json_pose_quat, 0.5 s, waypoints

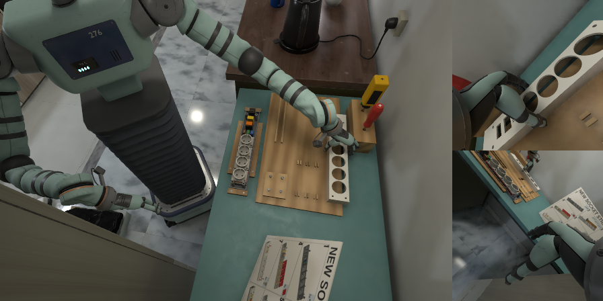R 439 -50 109, 0 0 -100, 47 88 0, 81, tips 13 -10 103, 18 89 104, 3 90 105. L 491 624 42, 0 0 -100, -56 -83 0, 70, tips 12 2 104, 17 -81 106, 3 -81 105. Base. Camera 769 163 819, -50 12 -86, 38 92 -9
{"right": {"position": [0.439, -0.050, 0.109], "rotation": [0.001, 0.243, 0.970, 0.001], "gripper": 0.081, "thumb": [0.013, -0.010, 0.103], "index": [0.018, 0.089, 0.104], "middle": [0.003, 0.090, 0.105]}, "left": {"position": [0.491, 0.624, 0.042], "rotation": [0.001, 0.957, -0.291, 0.001], "gripper": 0.070, "thumb": [0.012, 0.002, 0.104], "index": [0.017, -0.081, 0.106], "middle": [0.003, -0.081, 0.105]}, "base": [0.000, 0.000, 0.000]}

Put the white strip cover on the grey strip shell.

{"left": {"position": [0.491, 0.625, 0.037], "gripper": 0.057, "thumb": [0.012, -0.006, 0.104], "index": [0.017, -0.074, 0.106], "middle": [0.003, -0.073, 0.105]}}
